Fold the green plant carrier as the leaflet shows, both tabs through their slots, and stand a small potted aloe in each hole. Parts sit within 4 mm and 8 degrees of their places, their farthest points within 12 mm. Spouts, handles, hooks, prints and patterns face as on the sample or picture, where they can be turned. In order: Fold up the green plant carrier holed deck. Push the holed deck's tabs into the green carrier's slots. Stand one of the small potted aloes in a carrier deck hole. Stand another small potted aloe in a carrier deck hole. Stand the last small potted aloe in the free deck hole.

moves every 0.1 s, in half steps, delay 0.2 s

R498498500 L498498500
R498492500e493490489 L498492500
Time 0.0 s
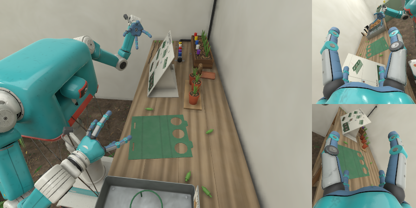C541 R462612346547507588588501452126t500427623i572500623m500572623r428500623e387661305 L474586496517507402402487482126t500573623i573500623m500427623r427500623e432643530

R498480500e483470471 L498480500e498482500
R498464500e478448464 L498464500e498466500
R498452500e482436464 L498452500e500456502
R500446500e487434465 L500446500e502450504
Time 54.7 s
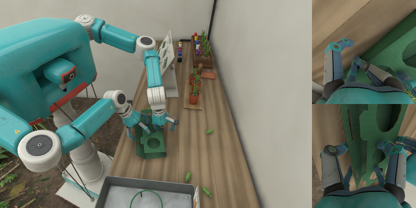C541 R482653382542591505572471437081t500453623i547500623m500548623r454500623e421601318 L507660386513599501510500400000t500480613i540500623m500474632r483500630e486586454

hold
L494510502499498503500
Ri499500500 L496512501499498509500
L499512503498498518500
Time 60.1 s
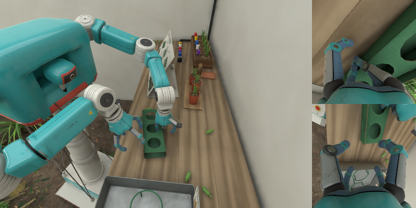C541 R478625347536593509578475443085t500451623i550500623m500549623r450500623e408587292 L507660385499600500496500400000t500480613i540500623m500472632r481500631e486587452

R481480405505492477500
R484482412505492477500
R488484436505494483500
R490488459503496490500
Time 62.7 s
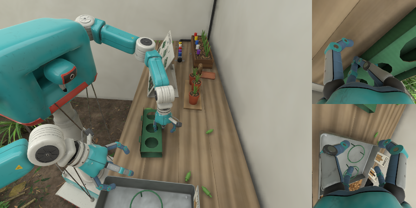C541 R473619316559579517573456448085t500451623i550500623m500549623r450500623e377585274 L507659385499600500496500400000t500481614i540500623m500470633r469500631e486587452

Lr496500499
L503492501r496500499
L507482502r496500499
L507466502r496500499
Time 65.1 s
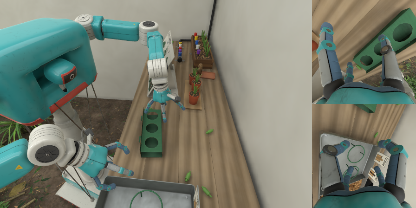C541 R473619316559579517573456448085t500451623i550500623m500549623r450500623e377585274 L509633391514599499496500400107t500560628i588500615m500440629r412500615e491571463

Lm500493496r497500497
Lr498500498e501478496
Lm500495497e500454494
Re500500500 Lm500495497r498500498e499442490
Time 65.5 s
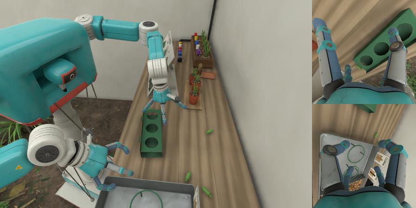C541 R473619316559579517573456448085t500451623i550500623m500549623r450500623e377585274 L509633391514599499496500400126t500572623i592500612m500432626r405500609e491571463

Lm500496497e495440485
L498498501m500496497e493448486
Lm500496497e490450484
Lm500495497e488450477
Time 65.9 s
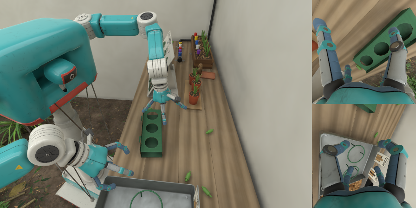C541 R473619316559579517573456448085t500451623i550500623m500549623r450500623e377585274 L509633392514599499496500400126t500573623i592500612m500432626r405500610e490559461

Lm500495497e485450476
Lm500495497e483452474
Lm500496497
L498496501m500496497
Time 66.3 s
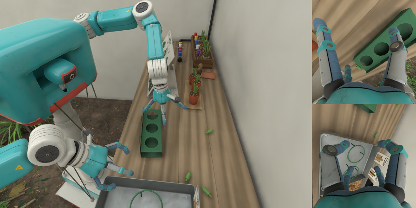C541 R473619316559579517573456448085t500451623i550500623m500549623r450500623e377585274 L509633392514599499496500400126t500573623i592500612m500432626r405500610e488549457

Lm500496497e497494497
Lm500496497
Lm500495497
Lt500496500i504500496m500499497r499500499
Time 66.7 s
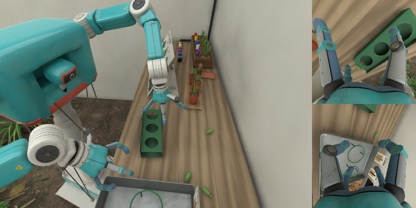C541 R473619316559579517573456448085t500451623i550500623m500549623r450500623e377585274 L509633392514599499496500400126t500573623i592500612m500432626r405500610e486545454

L503498509499498498500t500488500m500507497
L512496521500496494500t500488500m500508497
L523494541500494489500t500489499
L533494556501490485500t500497500m500498499
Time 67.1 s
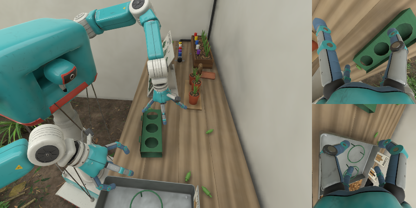C541 R473619316559579517573456448085t500451623i550500623m500549623r450500623e377585274 L509633392514599499497500400121t500568624i592500612m500434626r405500610e486544454

L544494571503488480500t500491502i502500498m500514502r500500499
L552494581502486476500t500501500i504500496m500503500r498500498
L554496587502484476500t500500499m500502499
L552496588502486476500t500497500i504500497m500507500r497500498
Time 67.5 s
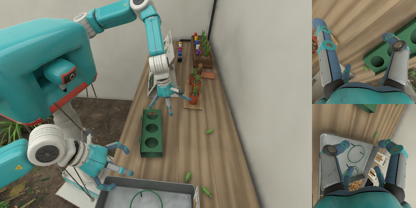C541 R473619316559579517573456448085t500451623i550500623m500549623r450500623e377585274 L517632403525597502503501400105t500558624i592500612m500440624r406500611e486540461

L552498588504486475500t500482500i501500499m500525498r500500499e503500552
L553500585504484475500t500501500i503500497m500498499r497500497e505510551
L549502578503486478500i503500497e506520553
L540500566502490480500r497500498e505522549
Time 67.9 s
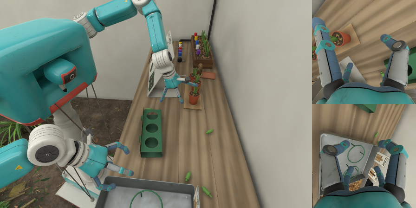C541 R473618316559579517573456448085t500451623i550500623m500549623r450500623e377585274 L529632422543590507514501401087t500552624i593500611m500451624r406500611e487538473

L530500549501492485500
L518498532501494491500
L508496516
hold
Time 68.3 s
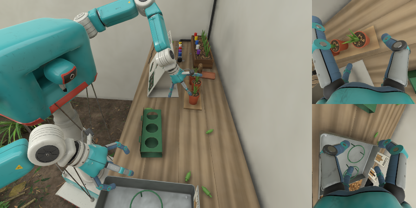C541 R473619316559579517573456448085t500451623i550500623m500549623r450500623e377585274 L539632437554583512523500403100t500558623i596500609m500444623r403500608e487542482

L500498500
hold
Lt500495500m500504500
L505506502501500497500t500487500m500512500
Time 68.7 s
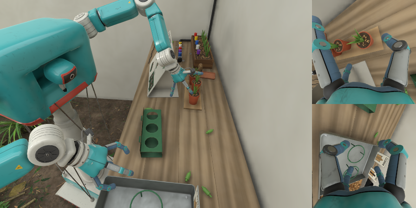C541 R473619316559579517573456448085t500451623i550500623m500549623r450500623e377585274 L540632439555582513524500403102t500558623i596500608m500443623r404500608e487542483

L514516504m500513500
L523528505m500512500
L530536506t500496499m500512500
L532540508t500497500m500512500
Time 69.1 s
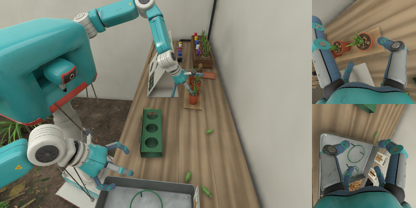C541 R473619316559579517573456448085t500451623i550500623m500549623r450500623e377585274 L542634439556582514524500403083t500548624i596500608m500451623r404500608e488543483

L530540508t500496500m500511500
L524532507t500491500m500505500
L519524506t500488500m500505500
L512514504t500497499i499500501m500505499
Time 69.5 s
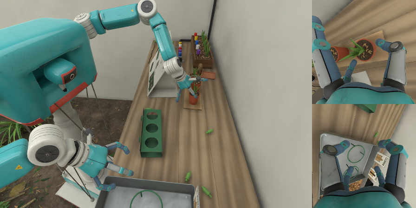C541 R473619316559579517573456448085t500451623i550500623m500549623r450500623e377585274 L549644441556582514524500403063t500542623i596500608m500465623r404500608e490551480

L503506503t500494498i497500503m500514496r502500502
L501502502t500490497i495500504m500522493r505500504
L500500500t500487497i495500504m500521493r507500505
Lt500486496i495500504r506500505
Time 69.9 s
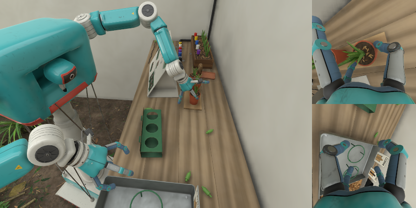C541 R473619316559579517573456448085t500451623i550500623m500549623r450500623e377585274 L552647442556582514524500403055t500537623i595500609m500468622r404500609e491555479

Li495500504r505500504
Li495500504r506500504
Li494500504
Li494500504r505500503
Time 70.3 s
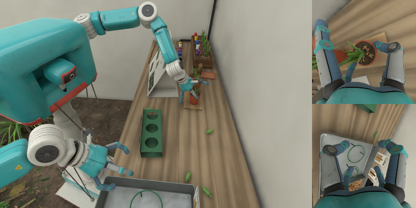C541 R473619316559579517573456448085t500451623i550500623m500549623r450500623e377585274 L552647441556582514524500403054t500536623i589500614m500469622r411500615e491555479

Li495500503r506500503
Li495500503r506500503
hold
Li497500502r505500503
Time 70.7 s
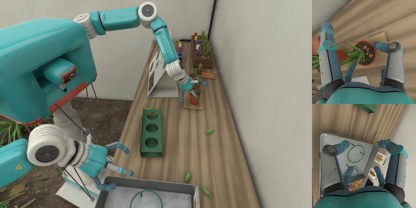C541 R473619316559579517573456448085t500451623i550500623m500549623r450500623e377585274 L552647441556582514524500403054t500536623i583500618m500469622r418500619e491555479

L498496501
L497490499
L494480494
L487468488i501500499
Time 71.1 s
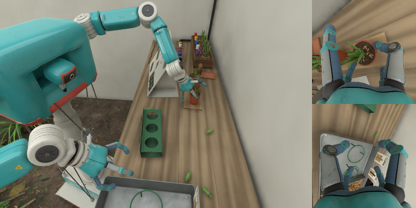C541 R473619316559579517573456448085t500451623i550500623m500549623r450500623e377585274 L552647441556582514524500403054t500536623i580500620m500469622r423500622e491555479

L479458478
L471452466e494464483
L463454454i499500501r499500499
L457460443
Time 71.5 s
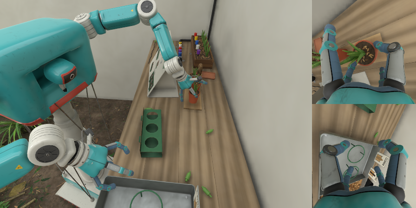C541 R473619316559579517573456448085t500451623i550500623m500549623r450500623e377585274 L549641438556582514524500403054t500536623i580500620m500469622r424500622e490551479

L450470435
L444478431i501500499r501500500
L439486422500502500500
L438492420e491496433
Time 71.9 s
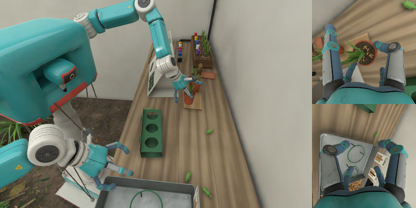C541 R473619316559579517573456448085t500451623i550500623m500549623r450500623e377585274 L539634425556582514524500403054t500536623i579500621m500469622r424500621e489545473

L435496419i499500500
L435496419501500502500
L435496419i497500501
L435496419500502500500i497500501
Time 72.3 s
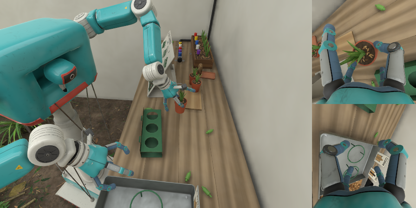C541 R473619316559579517573456448085t500451623i550500623m500549623r450500623e377585274 L526633407556582513523500403054t500536623i580500620m500469622r425500622e487544459

L437498418
L438498420
L442500425
L446502430
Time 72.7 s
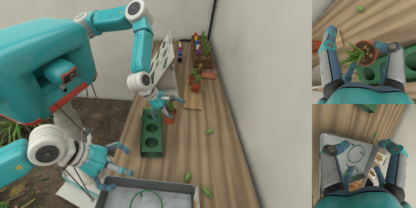C541 R473619316559579517573456448085t500451623i550500623m500549623r450500623e377585274 L512633389556582513522500402054t500536623i576500621m500469622r425500622e483547444

L448506438
L452508443500502500500e466518446
L459508451
L466506457
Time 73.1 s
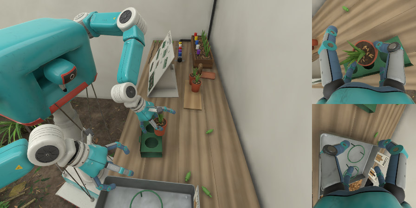C541 R473619316559579517573456448085t500451623i550500623m500549623r450500623e377585274 L502634375556582513522500402054t500536623i576500621m500469622r425500622e476551430

L474504469
L483502481
L490500491
hold
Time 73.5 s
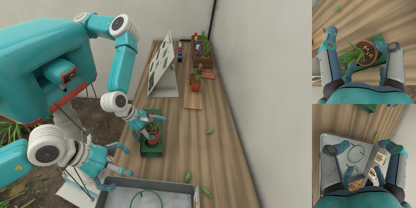C541 R473619316559579517573456448085t500451623i550500623m500549623r450500623e377585274 L494636365556582513521501402054t500536623i576500621m500469622r425500622e470555422

hold
L499502503
L499510504
L498522505
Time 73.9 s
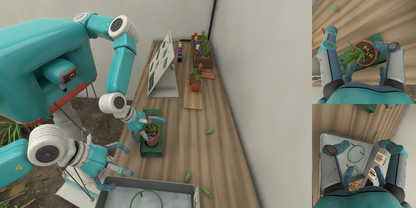C541 R473619316559579517573456448085t500451623i550500623m500549623r450500623e377585274 L494637365556582513521501402054t500536623i576500621m500469622r425500622e469556421

L499532503
L498534501
L498532501
L498524501
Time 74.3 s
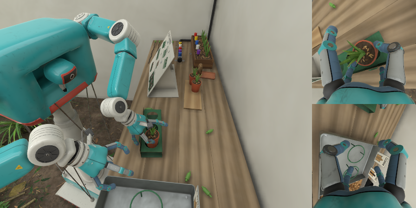C541 R473619316559579517573456448085t500451623i550500623m500549623r450500623e377585274 L494643365556582513521501402054t500536623i576500621m500469622r425500622e469559420

L498518501
L500510500
L498506501
hold
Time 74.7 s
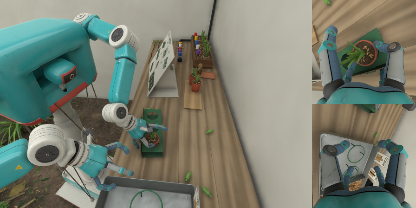C541 R473619316559579517573456448085t500451623i550500623m500549623r450500623e377585274 L494648365556582513521501402054t500536623i576500621m500469622r425500622e469564419

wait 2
Lt500493499m500510498
Lt500499500m500501500
Lt500502500m500499500
Lt500503500m500498500
Lt500504500m500497500
Lt500507500i506500497m500489500r494500497
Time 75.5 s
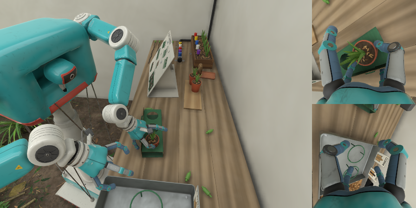C541 R473619316559579517573456448085t500451623i550500623m500549623r450500623e377585274 L494649365556582513521500402058t500539623i576500621m500467623r425500622e469565419

Lt500515500i511500494m500481500r487500493
Lt500518500i512500493m500478500r486500492
Lt500512500i511500493r489500493
Li509500493r491500493
Li507500494r493500495
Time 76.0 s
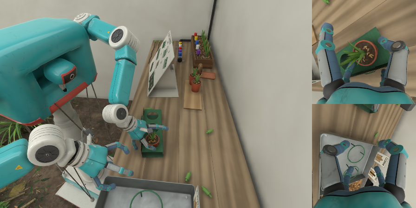C541 R473619316559579517573456448085t500451623i550500623m500549623r450500623e377585274 L494649365556582513521500402087t500552623i585500617m500452623r415500617e469564419

Li506500496m500498500r495500496
Li503500498r496500497
hold
Li501500500
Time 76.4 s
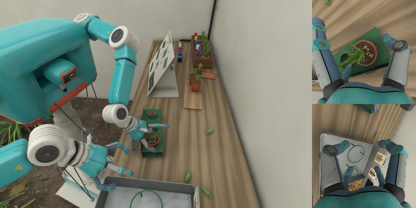C541 R473619316559579517573456448085t500451623i550500623m500549623r450500623e377585274 L494649365556582513521500402101t500558623i593500611m500443623r406500611e469564419

hold
hold
hold
L496494501i501500499
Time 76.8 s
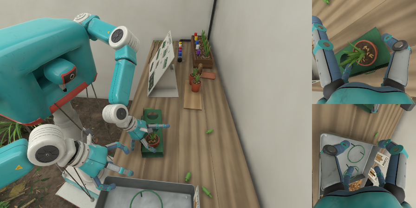C541 R473619316559579517573456448085t500451623i550500623m500549623r450500623e377585274 L494649365556582513521500402102t500558623i596500609m500442623r403500608e469564419

L494488500i502500498
L487478498
L480468497
L475456496
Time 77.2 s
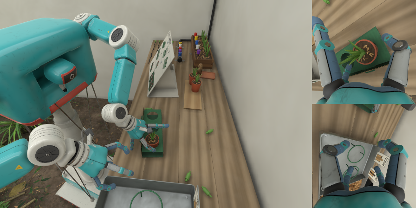C541 R473619316559579517573456448085t500451623i550500623m500549623r450500623e377585274 L493648365556582513521500402102t500558623i595500610m500442623r404500608e469564419

L474448499
L483444506501498502500
L498450520499496503500
L521462537497492503500
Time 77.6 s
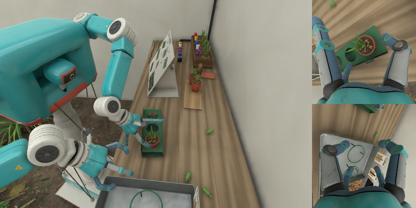C541 R473619316559579517573456448085t500451623i550500623m500549623r450500623e377585274 L489640364556582513521500402102t500558623i595500610m500442623r404500608e468557419

L542472553496490506500
L558482569496488508500
L564490575496486508500
L568492578496486508500
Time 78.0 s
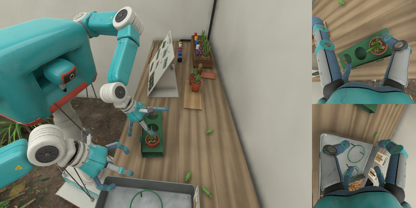C541 R473619316559579518573456448085t500451623i550500623m500549623r450500623e377585274 L494631373552584514527499404102t500558623i595500610m500442623r404500608e474550427

L570490579496486506500
L570490579496486506500e529488570
L570492577496486508500e523490566
L569492575496486508500
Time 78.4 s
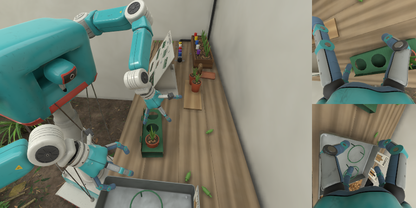C541 R473619316559579518573456448085t500451623i550500623m500549623r450500623e377585274 L508630388547587516536498407102t500558623i595500610m500442623r404500608e483547443

L572492579496486508500
L570490579496486506500
L570490579496486506500
L569490575496486506500
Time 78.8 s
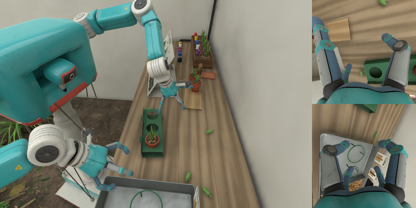C541 R473619316559579517573456448085t500451623i550500623m500549623r450500623e377585274 L525629407539590519547498412102t500558623i595500610m500442623r404500608e487546458

L570490577496486508500
L568492578496488508500
L563494584496486506500
L556494586496486506500
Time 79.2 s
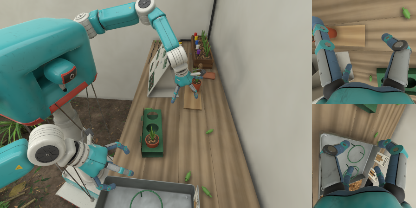C541 R473619316559579517573456448085t500451623i550500623m500549623r450500623e377585274 L540628424532593519556498417102t500558623i595500610m500442623r404500608e490548470

L544496590496486506500
L536500596496486506500
L526502599496486508500
L519502595498488505500
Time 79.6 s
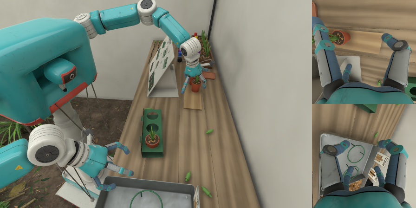C541 R473619316559579517573456448085t500451623i550500623m500549623r450500623e377585274 L552628443525595519565498424102t500558623i595500610m500442623r404500608e490551480

L515502586498490505500e492502539
L511502566498492505500
L507500544499494503500
L505498526498496501500
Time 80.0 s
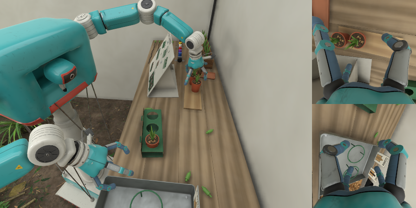C541 R473619316559579517573456448085t500451623i550500623m500549623r450500623e377585274 L556629463519596519571500430102t500558623i595500610m500442623r404500608e489553490

hold
L499498503
hold
hold
